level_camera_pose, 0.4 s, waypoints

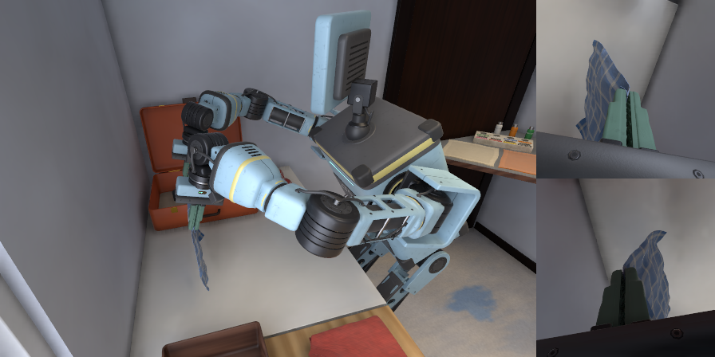R -276 477 834, -29 95 -9, 91 31 28, 2. L -204 477 603, -29 95 -9, -91 -31 -29, 2. Base. Camera 773, -2 50 86, 100 3 0
R431619458471595491591531528002 L449619401471595491409469471002 B500500500

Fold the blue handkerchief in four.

R431619458471595491591531528005 L449619401471595491409469471005
